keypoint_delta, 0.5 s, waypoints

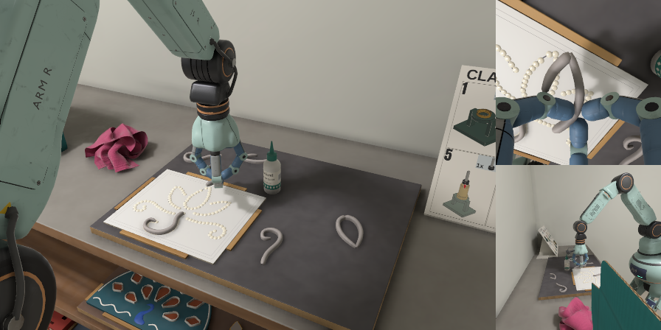R -77 501 720, 0 100 -1, 87 0 -49, 9, tips 0 -13 132, 11 6 132, -11 7 132. Base. Camera 575, -2 54 84, 100 4 0

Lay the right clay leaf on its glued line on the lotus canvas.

R484522463516500505482500497t500503499i500498499m502497499 B500500500
